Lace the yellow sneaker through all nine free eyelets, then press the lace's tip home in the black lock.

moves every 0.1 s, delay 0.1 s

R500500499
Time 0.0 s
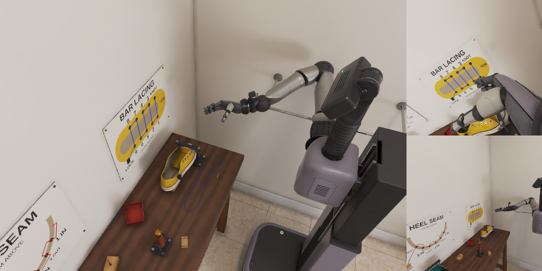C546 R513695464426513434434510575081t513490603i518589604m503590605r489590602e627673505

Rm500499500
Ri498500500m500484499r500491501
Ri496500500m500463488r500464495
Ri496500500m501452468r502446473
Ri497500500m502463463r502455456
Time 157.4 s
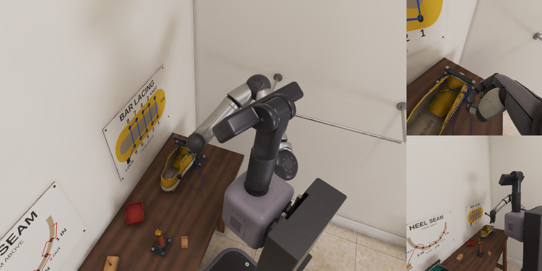C546 R488732448462592506550515586000t515534591i516541591m505538553r492536547e552652453

R504458505495500492500
R505457506494500491500
R504457506493500491500
R504458505493500491500
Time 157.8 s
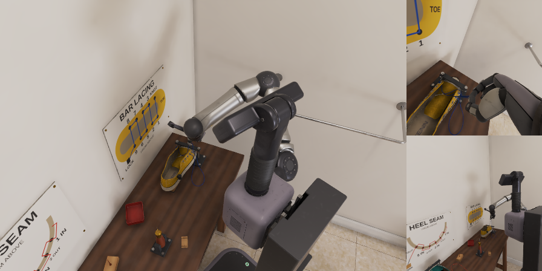C546 R490717450471596500551515585000t515534591i516541591m505538553r492536547e558648451

R504458505493500491500
R504460505494500491500
R504462505494500491500
R503469504495500493500
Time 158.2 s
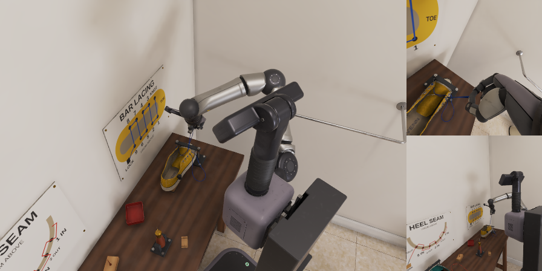C546 R491703452482598492553517583000t515534591i516541591m505538553r492536547e560645449

R502478502497500495500
R501487501
hold
hold
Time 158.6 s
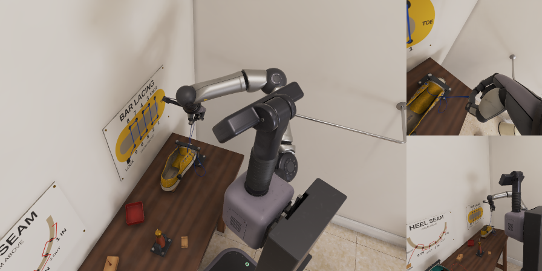C546 R492696453487598488554517583000t515534591i516541591m505538553r492536547e560643448

hold
hold
hold
R499500498
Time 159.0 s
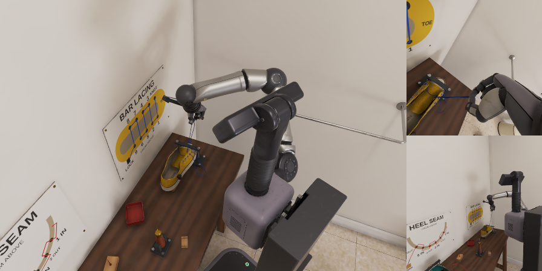C546 R493696453487598488554517583000t515534591i516541591m505538553r492536547e560643448

R499501498
hold
hold
hold
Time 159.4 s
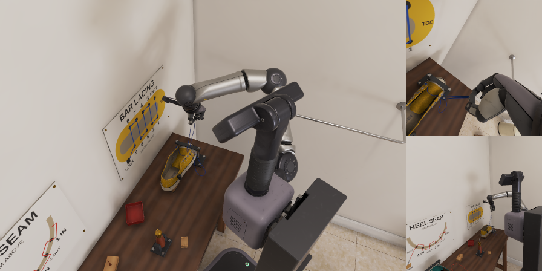C546 R492696453487598488554517583000t515534591i516541591m505538553r492536547e560644448

hold
hold
hold
hold
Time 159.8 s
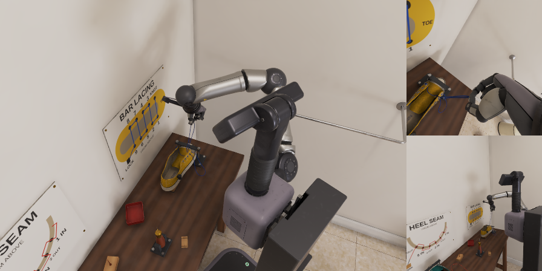C546 R492697453487598488554517583000t515534591i516541591m505538553r492536547e560644448

hold
hold
hold
hold
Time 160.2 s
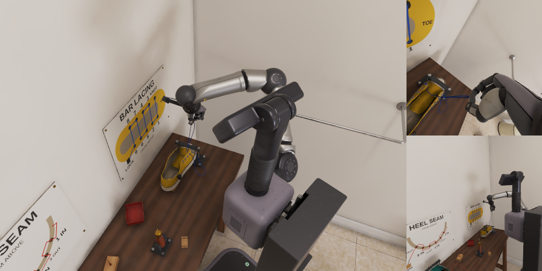C546 R492696453487598488554517583000t515534591i516541591m505538553r492536547e560644448

hold
hold
hold
hold
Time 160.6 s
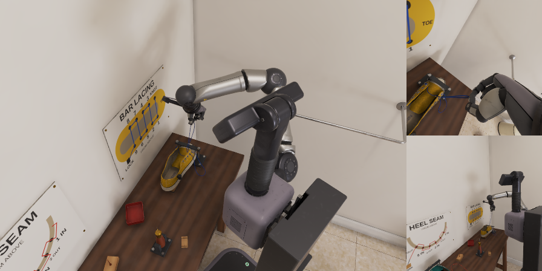C546 R492696453487598488554517583000t515534591i516541591m505538553r492536547e560644448

hold
hold
hold
hold
